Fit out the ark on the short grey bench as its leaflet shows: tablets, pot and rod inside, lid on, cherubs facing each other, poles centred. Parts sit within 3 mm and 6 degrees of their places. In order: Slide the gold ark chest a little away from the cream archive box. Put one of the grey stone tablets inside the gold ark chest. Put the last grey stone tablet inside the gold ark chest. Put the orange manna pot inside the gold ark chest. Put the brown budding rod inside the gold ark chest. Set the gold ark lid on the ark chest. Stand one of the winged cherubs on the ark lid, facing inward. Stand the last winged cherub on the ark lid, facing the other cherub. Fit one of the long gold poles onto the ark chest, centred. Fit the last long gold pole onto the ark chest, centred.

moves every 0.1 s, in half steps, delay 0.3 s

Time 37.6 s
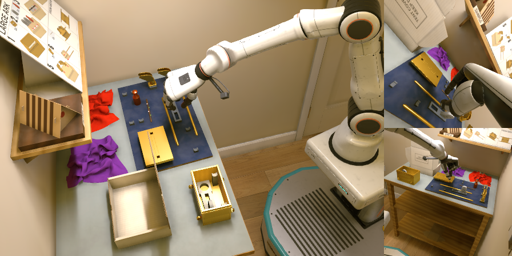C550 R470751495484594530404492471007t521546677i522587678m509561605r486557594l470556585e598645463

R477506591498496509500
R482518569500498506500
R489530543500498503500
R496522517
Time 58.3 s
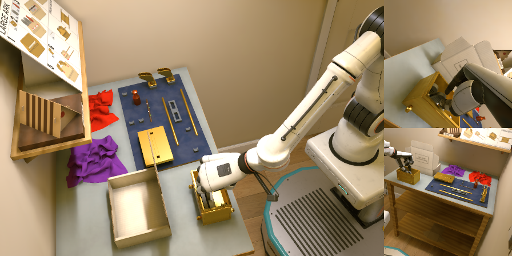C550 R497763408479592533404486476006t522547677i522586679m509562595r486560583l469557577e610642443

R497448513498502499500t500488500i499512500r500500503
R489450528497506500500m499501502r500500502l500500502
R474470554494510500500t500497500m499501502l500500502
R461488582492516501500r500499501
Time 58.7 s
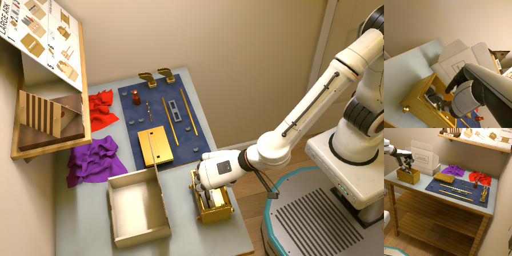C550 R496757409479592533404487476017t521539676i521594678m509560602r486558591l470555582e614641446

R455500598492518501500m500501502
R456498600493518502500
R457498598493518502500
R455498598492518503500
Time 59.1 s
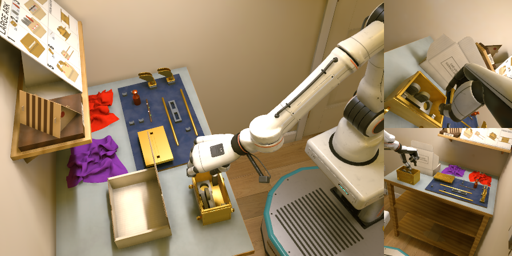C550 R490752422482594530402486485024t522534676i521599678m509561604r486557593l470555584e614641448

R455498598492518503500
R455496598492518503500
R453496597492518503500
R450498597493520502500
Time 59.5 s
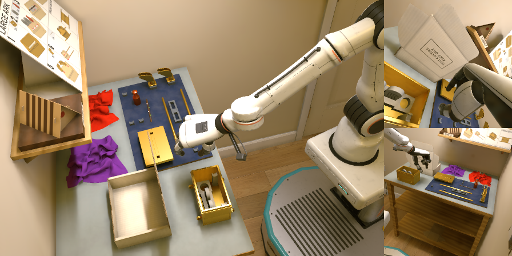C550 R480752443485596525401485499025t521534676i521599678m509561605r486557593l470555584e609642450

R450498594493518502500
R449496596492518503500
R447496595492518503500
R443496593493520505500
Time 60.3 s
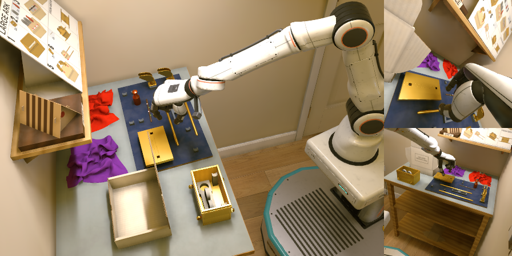C550 R458752482489598515405485528025t521534676i521599678m509561605r486557593l470555584e589649459

R440496588493518505500
R438496587493518505500
R437498588495520503500
R438500587495520503500
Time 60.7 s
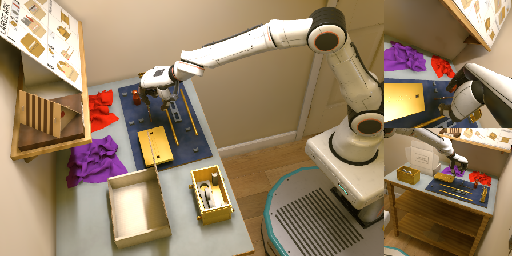C550 R445753501491599509410488541025t521534676i521599678m509561605r486557593l470555584e576657466

R438500584493518505500
R445504579493516505500
R457516558496512505500
R476528534499508504500
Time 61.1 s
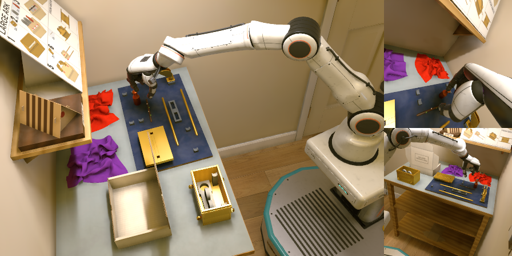C550 R431753520491600504417490554025t521534676i521599678m509561605r486557593l470555584e563672475

R490520512500504503500
hold
hold
hold
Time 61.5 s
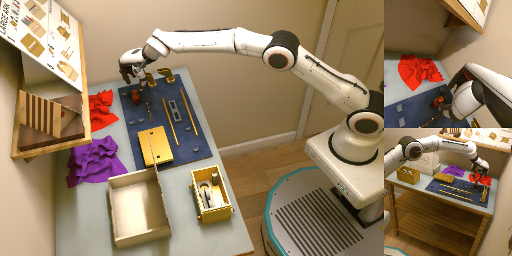C550 R423757531490600501421492561025t521534676i521599678m509561605r486557593l470555584e556683480

hold
hold
hold
R501496498
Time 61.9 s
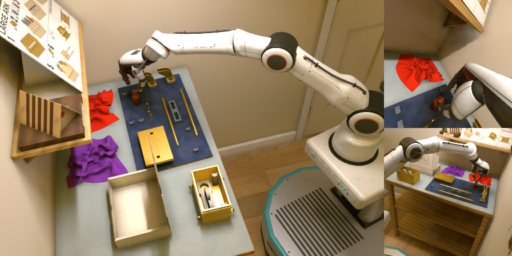C550 R423757531490599501421491561025t521534676i521599678m509561605r486557593l470555584e556683479

hold
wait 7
R503510497
R503522497
R501528498
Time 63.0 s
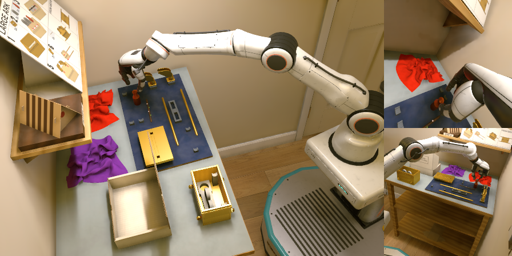C550 R422757531489599502421491561025t521534676i521599678m509561605r486557593l470555584e555683479

R503524500
R503520500
R503512500502502501500
R503504500
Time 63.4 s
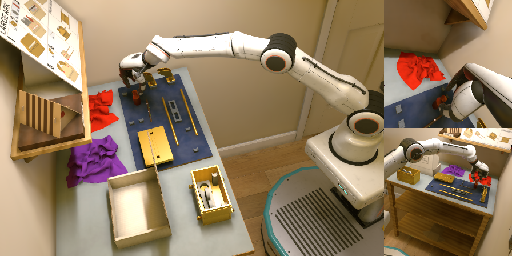C550 R422763531490599501421491561025t521534676i521599678m509561605r486557593l470555584e555684479

hold
hold
hold
R501498498t500504500i500494499
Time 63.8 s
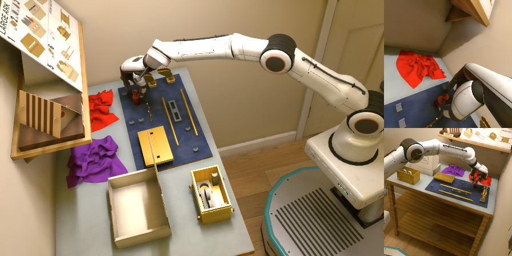C550 R422765531489599502422490562025t521534676i521599678m509561605r486557593l470555584e555685479

hold
Rt500504500i500494500
Rt500504500i500496500
Ri500496500
Rt500503500i500495500
Rt500504500
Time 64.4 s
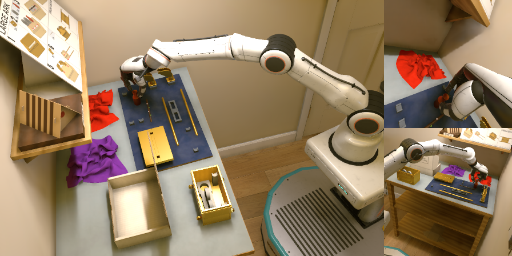C550 R422765531489599502422490562018t522538676i522594678m509561605r486557593l470555584e554685479

Ri500495500
Rt499504500i500495500
Rt499504500i500495500
Rt500504500i501495500
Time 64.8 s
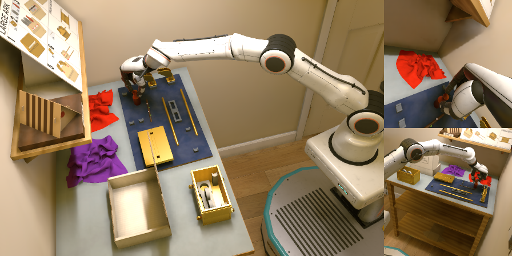C550 R422765531489599502422490562011t522542676i522589678m509562605r486557593l470555584e554685479

Rt501500500i500498500
Rt501503499i501495498m500500498r500500499l500501499
Rt500507498i501492497m500499495r500500496l501501496
hold
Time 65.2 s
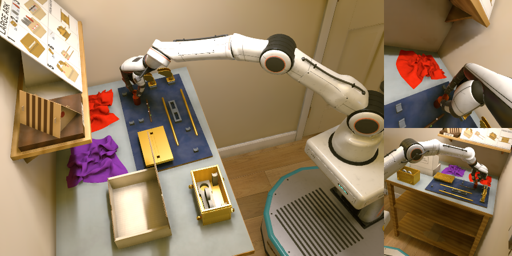C550 R422765531489599502422490562007t521545677i522585679m509562606r486557593l470555584e554685479

Rt500508498m500500495r500500496l501501496
Rm500500495r500500496l501501497
Rr500500496l501501497
Rm500500496r500501496l500501497
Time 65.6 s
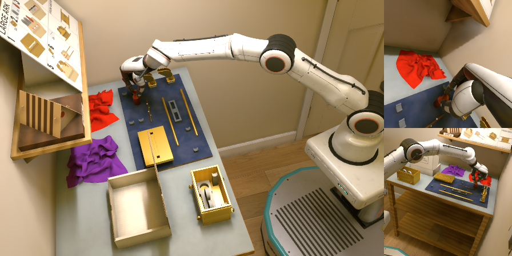C550 R422765531489599502422490562006t521545676i523583678m509561601r486557590l470556581e554685479

R503490500m500500496r500501496l500501497
R504480498
R505462497t501508498m500500496r499501496l500501497
R508448491
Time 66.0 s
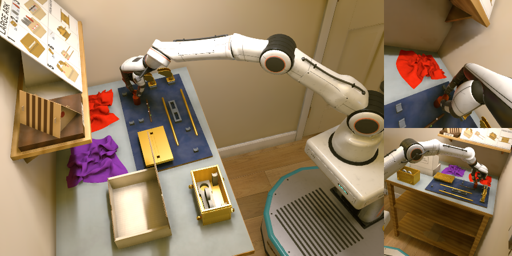C550 R422765531489599502422490562006t521545676i523583678m509562596r486557585l470558577e555685479

R512432484m500501497r499501497l500501498
R517414475500498500500m500501497r500502498
R528416461502498501500
R542436439502498501500
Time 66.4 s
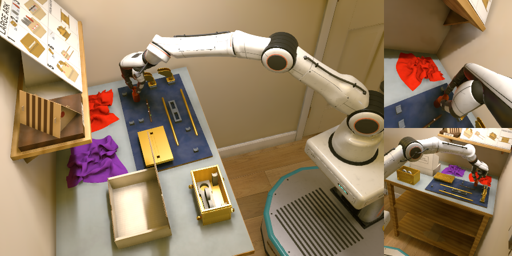C550 R423757530489599502422490562006t521545676i523583678m509562592r486558581l469559573e557680478

R552462421503498503500m500501499r499502499
R558482412503498503500
R560496412502498501500
R562500411502498501500
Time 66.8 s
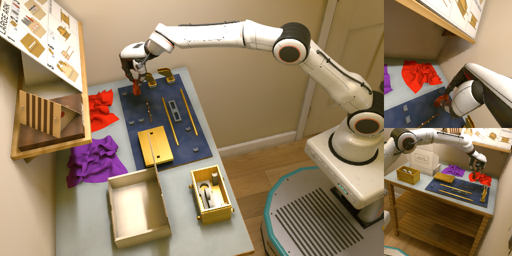C550 R430742519487599503421488560006t521545676i522583678m509563589r486560580l469559573e568665471

R562500411502498501500
R560500409502498501500
R559500411502498501500
R560500412502498501500
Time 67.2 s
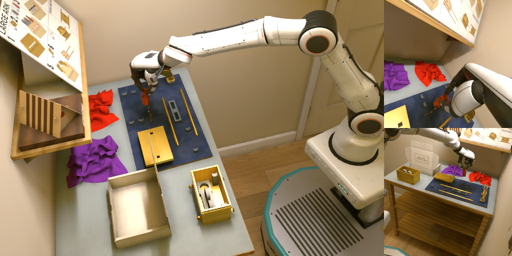C550 R442740501484598506421483559007t521545676i522583678m509564589r485561579l469559573e582653462

R560502412502498501500
R562502411502498501500
R560500409502498501500
R559500411500498500500
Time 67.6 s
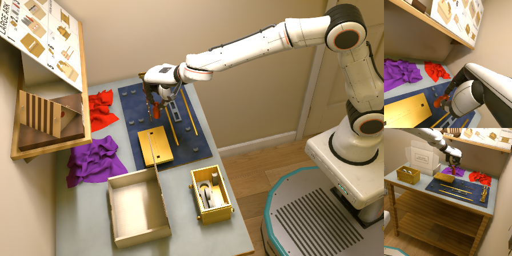C550 R454740482480598508421479557007t521545676i522583678m509564589r485561579l469559573e594646455

R559502411500496500500
R560502412502496501500
R560502412502498501500
R559502411502498501500
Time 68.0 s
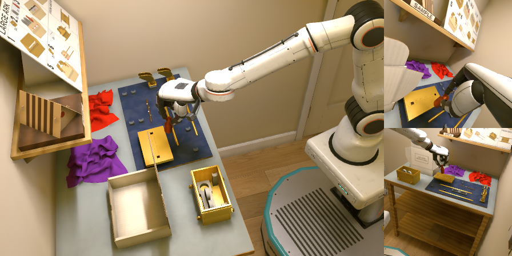C550 R467740463478597510421476556007t521545676i522583678m509564589r485561579l469559573e606643451

R559502408502498501500
R559502411
R558502415501498498500
R555502415502496501500
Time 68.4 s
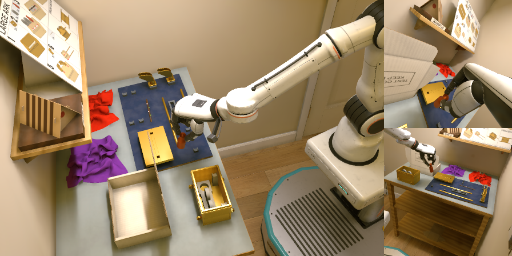C550 R479740443474596512421472554007t521545676i522583678m509564589r485561579l469559573e614641449

R549502426
R540502442500498500500
R526502464
R510500485
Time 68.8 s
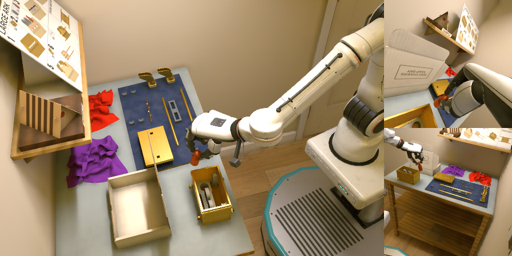C550 R491740425471595513420469552007t522545676i522583678m509564589r485561579l469559573e619641448

hold
hold
hold
hold
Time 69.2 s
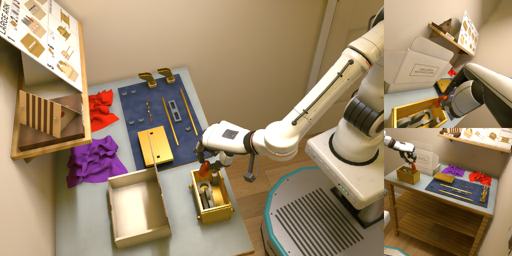C550 R496740418471595513420468552007t521545676i522583678m509564589r485561579l469559573e619641448

hold
R500500503
hold
hold
R500500500
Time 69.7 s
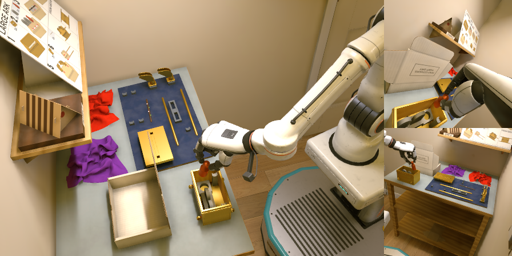C550 R496740419472595513420469552007t521545676i522583678m509564589r485561579l469559573e619641448

hold
hold
hold
hold
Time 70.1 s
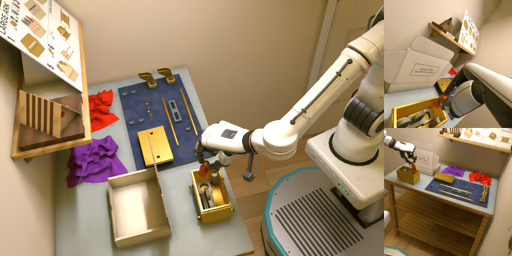C550 R495740419472595513420469552007t521545676i522583678m509564589r485561579l469559573e619641448

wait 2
R500522506500494497500
R498548509498488493500
R499566507497490495500
R499566504497494497500
R502554501
R502538501500498500500
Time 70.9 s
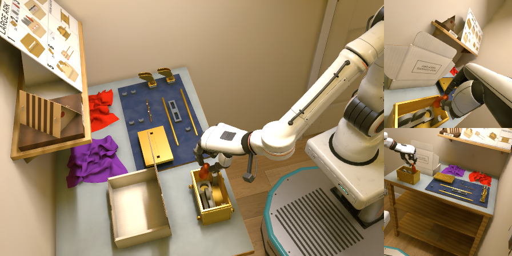C550 R495747419474596511417472548007t522545676i522583678m509564589r485561579l469559573e616641447

R502524501
R502514501
R502506501
hold
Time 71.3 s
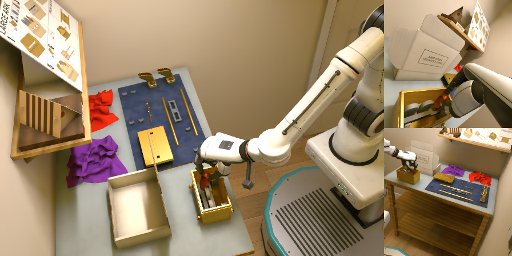C550 R495758419475596510415473546007t522545676i522583678m509564589r485561579l469559573e612642444

hold
hold
hold
R500504503
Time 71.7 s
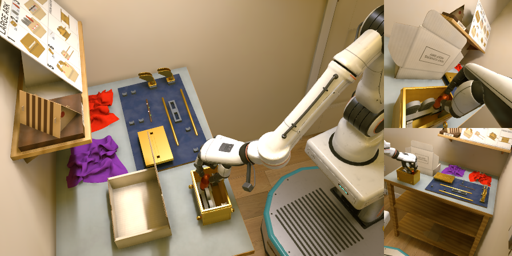C550 R495760420475596510415473546007t522545676i522583678m509564589r485561579l469559573e611642444

R502510504
R503510503
R503504500
R504500498
R504500498
R506500500
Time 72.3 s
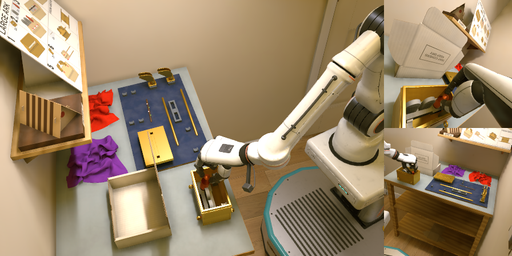C550 R495762420475596510415473546007t522545676i522583678m509564589r485561579l469559573e610642444

R506500500
R502502501497500497500t502508498i501494499
R497504503497500495500
R493504505495500490500
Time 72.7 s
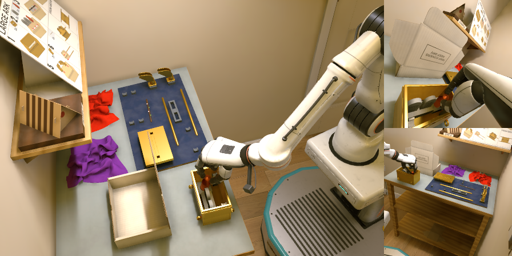C550 R496762419475596510415473546007t522545676i522583678m509564589r485561579l469559573e611642444

R492502506495500490500
R493500505495500493500
R497498503495500496500
R500498503
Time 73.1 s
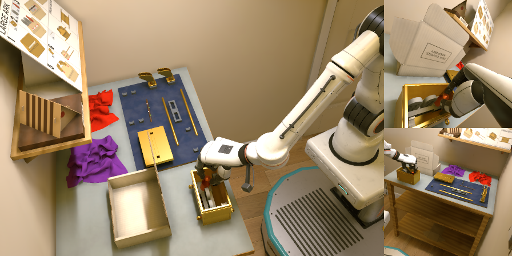C550 R495763420479598507414479547006t523546676i523584679m509564589r485561579l469559573e609642444

hold
hold
R497500503500496497500
R496500505497492495500
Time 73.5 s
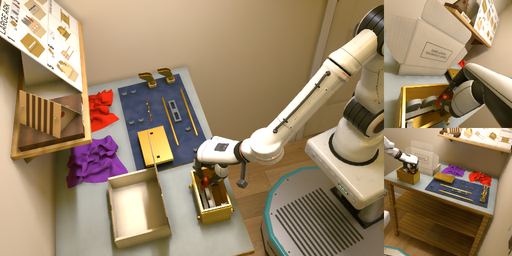C550 R495763420482598505414482547006t523547676i523584679m509564589r485561579l469559573e609642444

R495500506494490492500t500507499i501492498
R496498507494492492500
R496498505495492493500
R496496505495492496500
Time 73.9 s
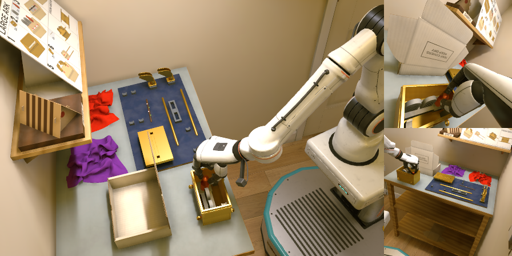C550 R494764420485599502411485544005t523547676i523584678m509564589r485561579l469559573e610642445

R497496503497494497500
R500498503
hold
hold
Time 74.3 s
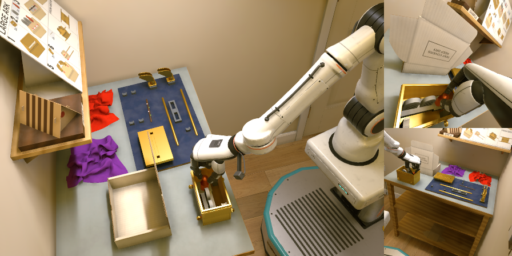C550 R493764421490599498408491539005t522547677i523584679m509564589r485561579l469559573e610642446

Rt500504499i500496499
R503498500t500501500i500499500l500500501
Rt500499500i500501500l500500501
R503498500t500498500i500501500l501500500
Rt500498500i500502500l501500500
